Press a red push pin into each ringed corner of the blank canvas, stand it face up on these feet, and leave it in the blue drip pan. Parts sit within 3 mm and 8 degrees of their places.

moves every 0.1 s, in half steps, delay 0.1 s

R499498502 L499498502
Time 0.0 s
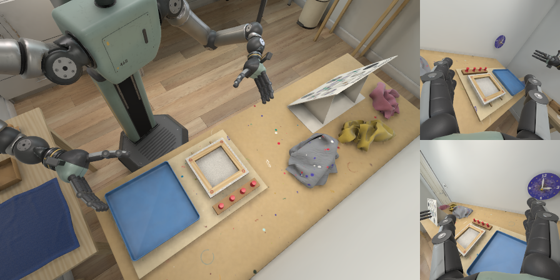C563 R445645292595507469468518407126t500425645i523574647m500574647r477574647e333584337 L552666388487507401409460509126t500576645i523426647m500426647r477426647e514700500

R499496502 L499496502
R499488502e501490498 L499488502e500490500
R498476504e501480498 L499476502e500478500
R498466504e499468497 L498466504e500466500
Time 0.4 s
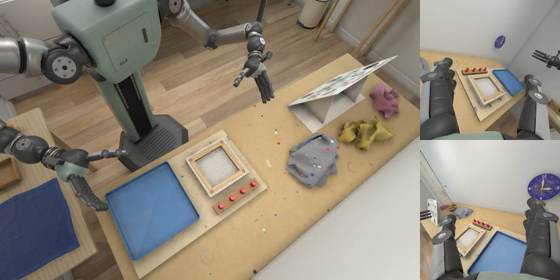C563 R445643292595507469468518407126t500425645i523574647m500574647r477574647e333583337 L552665388487507401409460509126t500576645i523426647m500426647r477426647e514699500

R497458501e501462498 L497460503e500460500
R497450501e501454503 L497450501e503456497
R499446502e501452507 L499446502e506456496
R499450502e500456504 L499450502e505456498
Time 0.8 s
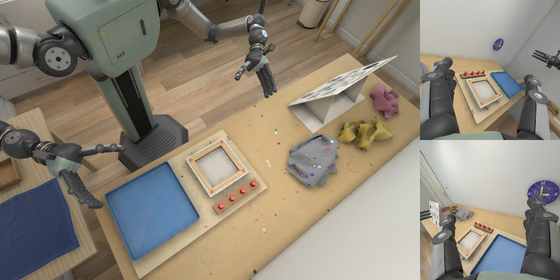C563 R445634292595507469468518407126t500425645i523574647m500574647r477574647e333574338 L552655388487507401409460509126t500576645i523426647m500426647r477426647e514691500

R498460504e501462498 L499460502e500460500
R498460504e501462498 L499460502e500460500
R499460502e500462496 L499460502e500460500
R497460501e500462496 L499460502e500460500
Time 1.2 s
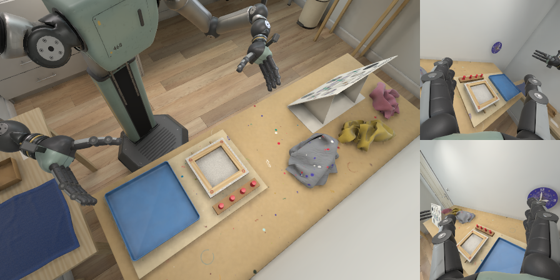C563 R445624292595507469468518407126t500425645i523574647m500574647r477574647e333564338 L552645388487507401409460509126t500576645i523426647m500426647r477426647e515681500

R497458501e501460498 L499458502e500460500
R499458502e501462498 L498460504e500460500
R498458504e501462498 L498458504e500460500
R498456504e501460498 L499456502e501458498
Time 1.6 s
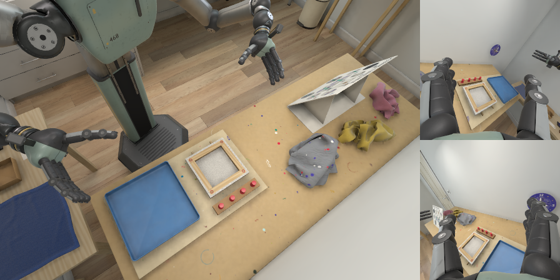C563 R445615292595507469468518407126t500425645i523574647m500574647r477574647e333556338 L552637388487507401409460509126t500576645i523426647m500426647r477426647e515672500

R499458502e501460498 L497458501e501458498
R499458502e501462498 L497458501e500460500
R497460501e499462497 L499460502e500460500
R497460503e499462497 L499458502e500460500
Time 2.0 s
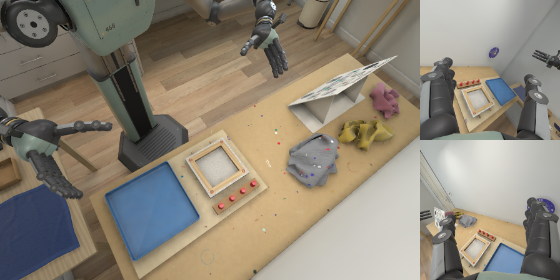C563 R445606292595507469468518407126t500425645i523574647m500574647r477574647e333546338 L552627388487507401409460509126t500576645i523426647m500426647r477426647e515663500

R498458504e500462496 L498458504e498460499
R498456504e502460496 L498458504e500458500
R499456502e502460496 L499458502e500458500
R499462502e501464494 L499462502e498460499
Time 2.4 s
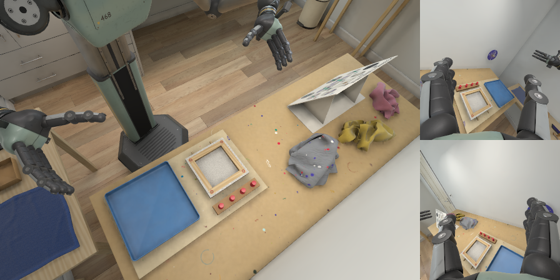C563 R445597292595507469468518407126t500425645i523574647m500574647r477574647e333537338 L552619388487507401409460509126t500576645i523426647m500426647r477426647e514654500

R499472502e501472489 L499470502e496464500
R497482501e500482491 L497482501e496478500
hold
hold
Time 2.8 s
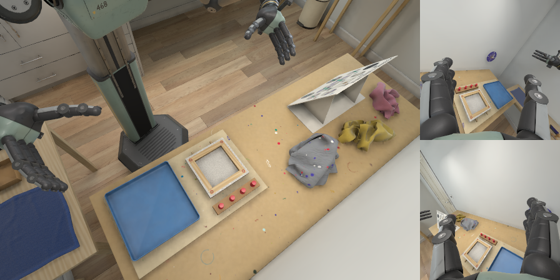C563 R445592292595507469468518407126t500425645i523574647m500574647r477574647e333531337 L552613388487507401409460509126t500576645i523426647m500426647r477426647e514647500

R498498504
hold
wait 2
Ri500506498r500506498
Ri500516492r500516492
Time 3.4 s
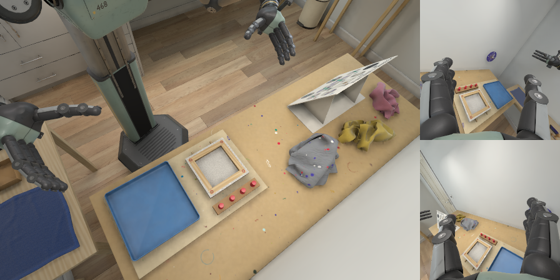C563 R445592292595507469468518407126t500425645i523574647m500574647r477574647e333531337 L552613388487507401409460509126t500576645i523426647m500426647r477426647e514647500

Ri500516492r500516492
Ri500521486r500521486
Ri500515489r500515489
Ri500511491r500511491 L498498504
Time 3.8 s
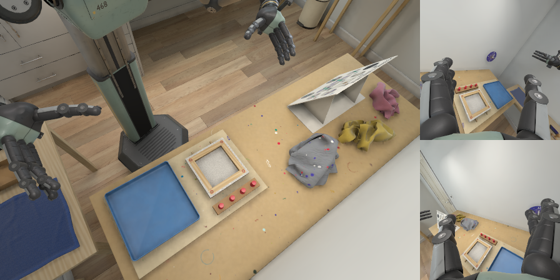C563 R445592292595507469468518407126t500424645i523595635m500574647r477595635e333531337 L552613388487507401409460509126t500576645i523426647m500426647r477426647e514647500

hold
hold
hold
Li500495498r500495498
Li500485492r500485492
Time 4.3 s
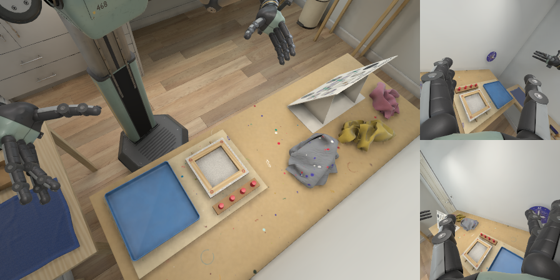C563 R445592292595507469468518407126t500424645i523603629m500574647r477603629e333531337 L552613388487507401409460509126t500576645i523426647m500426647r477426647e514647500

Li500481490r500481490
Li500478486r500478486
Li500485489r500485489
Li500491493r500491493
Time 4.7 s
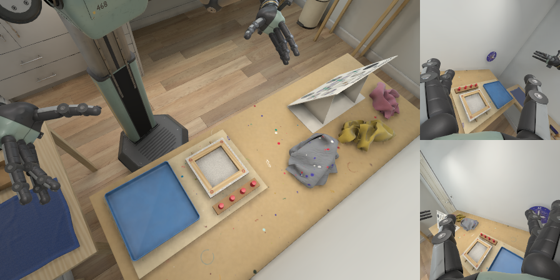C563 R445592292595507469468518407126t500424645i523603629m500574647r477603629e333531337 L552613388487507401409460509126t500576645i523406636m500426647r477406636e514647500

hold
hold
R503510497506496496500t500502500m500498500 L503510493t500498500m500502500
R508526488515490491500t500505500m500495500 L508524482499500502500t500494500m500506500
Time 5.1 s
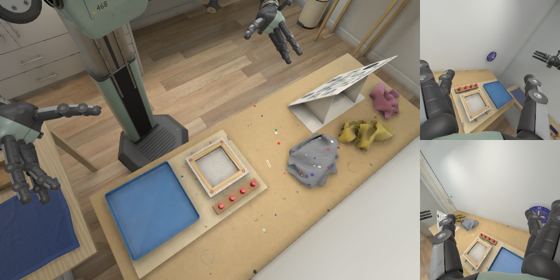C563 R445592292595507469468518407126t500424645i523603629m500574647r477603629e333531337 L552613388487507401409460509126t500576645i523397629m500426647r477397629e514647500

R515544478523482489500t500508500m500492500 L511536466501500503500t500491500m500509500
R520558472528478487500t500510500m500490500 L514546456505500503500t500490500m500510500
R526572468533474486500t500510500m500490500 L517556448507498503500t500490500m500510500
R531584470537470486500t500509499m500490499 L519562445510496502500t500492500m500510500
